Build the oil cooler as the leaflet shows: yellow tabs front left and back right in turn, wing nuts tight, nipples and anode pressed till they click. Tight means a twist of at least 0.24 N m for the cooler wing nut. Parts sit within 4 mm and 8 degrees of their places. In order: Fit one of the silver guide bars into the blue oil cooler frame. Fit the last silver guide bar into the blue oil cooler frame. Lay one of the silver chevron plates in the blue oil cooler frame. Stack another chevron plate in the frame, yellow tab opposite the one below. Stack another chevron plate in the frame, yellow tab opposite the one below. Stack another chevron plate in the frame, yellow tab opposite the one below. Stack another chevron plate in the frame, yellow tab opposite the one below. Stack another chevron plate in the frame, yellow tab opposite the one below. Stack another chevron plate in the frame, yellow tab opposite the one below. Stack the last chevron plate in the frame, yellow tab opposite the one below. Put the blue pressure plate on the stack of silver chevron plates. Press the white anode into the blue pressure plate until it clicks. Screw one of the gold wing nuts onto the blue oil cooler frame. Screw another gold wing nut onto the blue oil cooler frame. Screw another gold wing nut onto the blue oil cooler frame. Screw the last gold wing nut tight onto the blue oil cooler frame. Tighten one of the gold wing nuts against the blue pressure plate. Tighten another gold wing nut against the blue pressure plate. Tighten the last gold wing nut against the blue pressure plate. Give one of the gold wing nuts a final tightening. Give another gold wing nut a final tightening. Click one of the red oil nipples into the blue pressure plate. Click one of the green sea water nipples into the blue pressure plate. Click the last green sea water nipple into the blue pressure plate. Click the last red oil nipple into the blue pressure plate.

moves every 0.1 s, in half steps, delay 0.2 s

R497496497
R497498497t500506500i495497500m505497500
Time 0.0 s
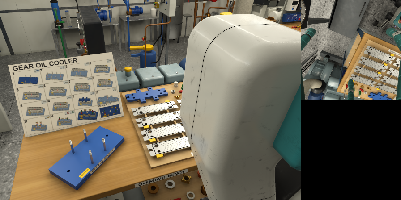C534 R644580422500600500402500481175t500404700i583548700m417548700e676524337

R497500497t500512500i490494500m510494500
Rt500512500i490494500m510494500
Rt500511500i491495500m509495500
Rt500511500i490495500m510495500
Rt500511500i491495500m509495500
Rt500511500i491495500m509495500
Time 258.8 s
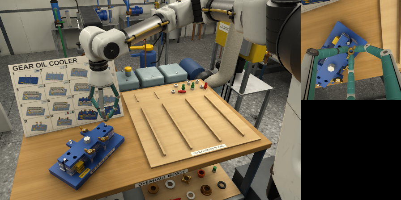C534 R456625408500600500593500464011t500487699i511506700m491506699e540533440

R402508422498428501500
R428516443500448503500
R460528466500468503500
R484526485501484502500
R498516494
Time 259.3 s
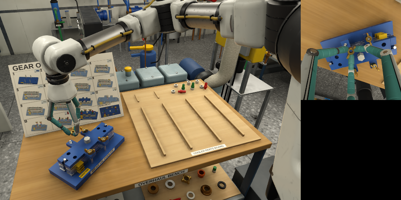C534 R432627389501600499597499526011t500487699i511506700m491506699e514537428

R500504497
hold
hold
hold
hold
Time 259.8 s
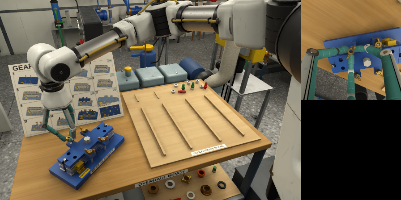C534 R429631388500600500595500532011t500487699i511506700m491506699e511539425

R504496499
hold
hold
R503498497
R503498497
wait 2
R503498497
R504500499
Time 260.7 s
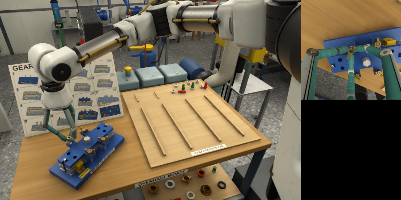C534 R430631388500600500595500532011t500487699i511506700m491506699e512539426

R504502499
R504504499t501511496i485488493m508495497
R503506497
R502508499
R500510497
R500510497
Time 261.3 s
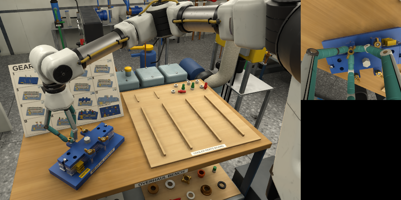C534 R430632388500600500595500532011t500487699i511506700m491506699e512540426

R502508496500530500500
R502502496500576500500
R503500495500616500500e503506500
R502500496500634500500
R500500494500638500500t501511496i483492493m506491497
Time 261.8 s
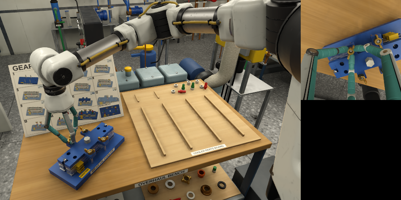C534 R430634388500600500600500506012t500487699i512504699m492508699e512541425

R500500494500640500500
R500500494500640500500t501511497i483494494m506489497
R499500496500640500500e502508499
R500500497500640500500
R499500498500640500500
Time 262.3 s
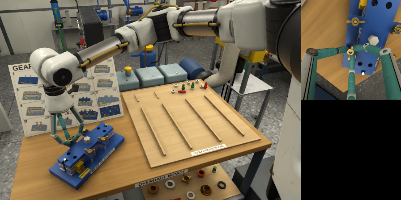C534 R430634388500600500562500421012t500487699i512503699m492508699e512544425

R499500498500640500500t501512496i483494494m507489496
R499500498500640500500
R500500500500640500500e504512499
R500500500500640500500
R501500502500640500500
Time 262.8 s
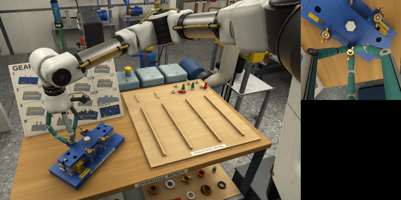C534 R429634388500600500450500413011t500487699i511504699m491507699e513546424

R501500502500640500500t501512496i484494494m507488496
R503500500500640500500e504512499
R504500502500640500500
R504500502500640500500
R506500500500640500500
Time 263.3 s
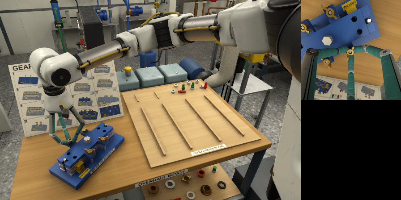C534 R429634388500600500400500504011t500487699i510505699m490506699e513549424

R506500500502640499500e507514499
R506500500502640499500
R507500499502640499500
R509500498500640500500
R507500496500640500500e506516498
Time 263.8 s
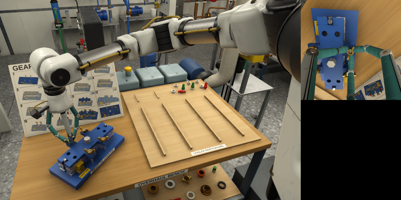C534 R429634388500600500456500590011t500487699i510505699m490506699e514552423

R507500496500638500500e503512497
R507500496500610500500
R506500495500564500500
Rt501512496i484494494m508487495
R506500495
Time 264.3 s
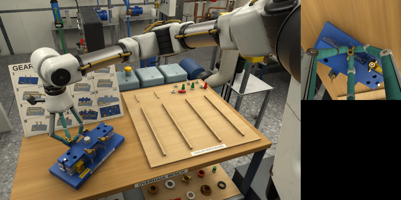C534 R430634388500600500546500589011t500487699i510505699m490506699e515555423

hold
Rt501511496i485494495m508489496
R506486495t500506498i493497497m504495498
R505464496t500499500i501499500m501502500
R503454495500468500500i501499500m499502500
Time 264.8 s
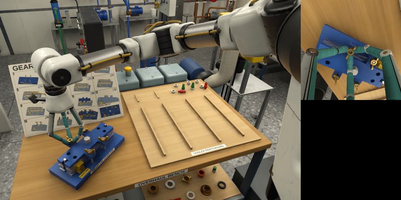C534 R430634388500600500555500583011t500487699i509507699m489504699e516556423

R502458496500420500500t500498500i501499499m498503500
R503480495502380499500t500497500i503500500m496502500
R500492494502364499500t500497500i505502500m496503500e495480504
R500496494500360500500e497480505
R502496496500360500500i502502500
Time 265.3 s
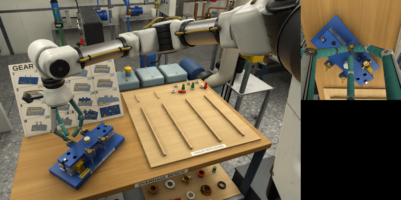C534 R430628388500600500509500600017t500484699i512507699m487507699e515553424

R503498497500358500500
R502498496500358500500
R502498496500358500500e498484504
R503496495500358500500
R502496496500358500500
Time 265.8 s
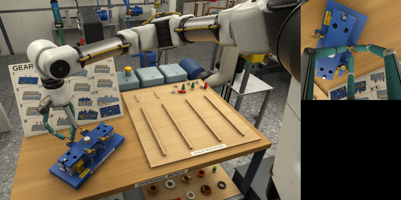C534 R430628388500600500422500563022t500483699i515509699m485509699e514549424

R502496496500358500500
R502498496500358500500e497486503
R502498496500358500500
R502496496500360500500
R503498495500360500500
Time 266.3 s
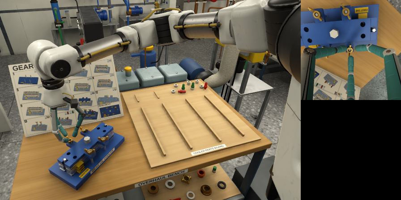C534 R430628387500600500409500459022t500483699i515509699m485509699e514546425

R502498496500358500500e496486501
R502498496500358500500
R502496496501358502500
R502496496501358502500
R502496496500358500500
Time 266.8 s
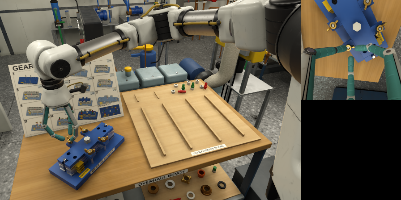C534 R430628386500600499495499400022t500483699i515509699m485509699e513543425

R502498496500360500500e494486500
R503500495500378500500
R502502496500406500500
R503510497500440500500
R500524497
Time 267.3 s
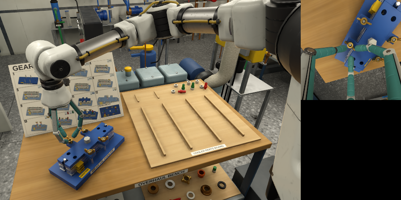C534 R430628386500600499585500448022t500483699i515509699m485509699e512541426

R500526497501520502500
R497516497501574502500
R493502498501614502500
R492498499500632500500e498512494
R493498501500636500500
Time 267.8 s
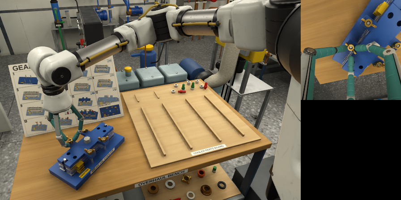C534 R430632386500600500585500447022t500483699i515509699m485509699e512543425

R493498504500638500500
R497498505500638500500t500499500i499500500e502508499
R498498507500638500500i498500500
R501498507500638500500t500499501
R502498509500638500500
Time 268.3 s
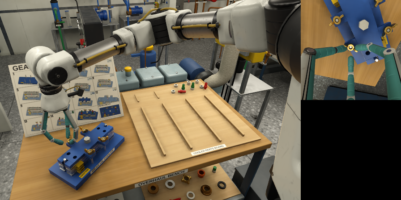C534 R428633387500600500507500400023t500483699i517509699m485509699e511546424

R504498507500638500500e507510502
R507498508500638500500
R508498506500638500500
R511498504500638500500i498501500
R511498501500638500500t500499500
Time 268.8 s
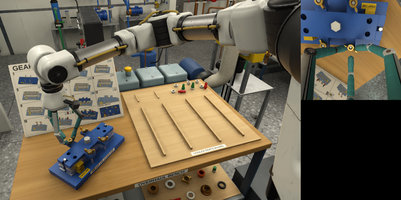C534 R428633389500600500410500455023t500482700i516509700m485509699e512548424

R510498499500636500500e510510502
R511498498500636500500e507508502
R512498495500638500500t500498500i499499500e507510502
R512498492500638500500e508516501
R511498491500638500500i499499500e507516499
